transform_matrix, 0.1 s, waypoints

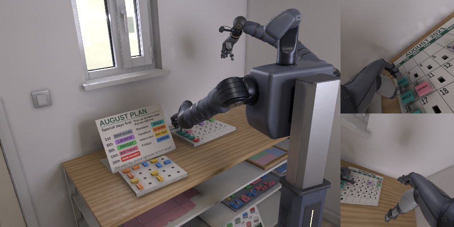R 614 -55 516, 0 0 -100, 100 0 0, 96, tips 15 -12 123, 21 106 124, 4 106 125, -13 107 122, -28 104 102. L 730 239 60, 7 2 -100, -95 -31 -7, 28, tips 15 -25 124, 24 -68 126, 6 -68 125, -10 -43 57, -21 -41 52. Base. Camera -792 725 745, 90 -26 -34, -29 -95 -6
right matrix: 0.000 1.000 -0.001 0.614 1.000 0.000 0.000 -0.055 0.000 -0.001 -1.000 0.516; gripper: 0.096; thumb: 0.015 -0.012 0.123; index: 0.021 0.106 0.124; middle: 0.004 0.106 0.125; ring: -0.013 0.107 0.122; little: -0.028 0.104 0.102
left matrix: 0.314 -0.947 0.067 0.730 -0.949 -0.313 0.020 0.239 0.002 -0.070 -0.998 0.060; gripper: 0.028; thumb: 0.015 -0.025 0.124; index: 0.024 -0.068 0.126; middle: 0.006 -0.068 0.125; ring: -0.010 -0.043 0.057; little: -0.021 -0.041 0.052
base: 0.000 0.000 0.000

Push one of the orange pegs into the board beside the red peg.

right matrix: 0.000 1.000 0.000 0.614 1.000 0.000 0.000 -0.055 0.000 0.000 -1.000 0.516
left matrix: 0.298 -0.952 0.066 0.724 -0.954 -0.298 0.019 0.239 0.002 -0.069 -0.998 0.072; gripper: 0.029; middle: 0.006 -0.069 0.125; ring: -0.010 -0.041 0.062; little: -0.022 -0.041 0.054
